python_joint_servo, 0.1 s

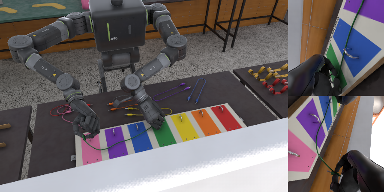R joints 101 50 -102 91 33 -27 -5, 709 -259 122, 79 -36 -50, 42 91 1, 0, tips 17 34 107, 19 55 108, 7 44 66, -10 41 60, -21 41 54. L joints 92 2 -96 66 40 -93 57, 629 51 22, -2 55 -84, -100 -4 0, 1, tips 17 -34 106, 19 -56 108, 7 -44 66, -10 -42 59, -22 -41 54. Torso joints 192. Base. Camera 1253 -177 748, -74 19 -65, 26 96 -1
right.servo_j([1.762, 0.875, -1.784, 1.588, 0.579, -0.466, -0.092])
right.gripper.move(0.000)
right.move_thumb(0.017, 0.034, 0.107)
right.move_index(0.019, 0.055, 0.108)
right.move_middle(0.007, 0.044, 0.066)
right.move_ring(-0.010, 0.041, 0.060)
right.move_little(-0.021, 0.041, 0.054)
left.servo_j([1.601, 0.035, -1.680, 1.145, 0.694, -1.629, 1.000])
left.gripper.move(0.001)
left.move_thumb(0.017, -0.034, 0.106)
left.move_index(0.019, -0.056, 0.108)
left.move_middle(0.007, -0.044, 0.066)
left.move_ring(-0.010, -0.042, 0.059)
left.move_little(-0.022, -0.041, 0.054)
torso.move(0.192)
base.move(0.000, 0.000, 0.000)

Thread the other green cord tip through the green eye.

right.move_thumb(0.018, 0.036, 0.105)
right.move_index(0.019, 0.051, 0.106)
right.move_middle(0.006, 0.044, 0.067)
right.move_ring(-0.010, 0.041, 0.059)
left.servo_j([1.600, 0.035, -1.681, 1.143, 0.694, -1.627, 1.000])
left.gripper.move(0.005)
left.move_thumb(0.017, -0.031, 0.106)
left.move_index(0.019, -0.059, 0.108)
left.move_middle(0.007, -0.044, 0.067)
left.move_ring(-0.010, -0.042, 0.060)
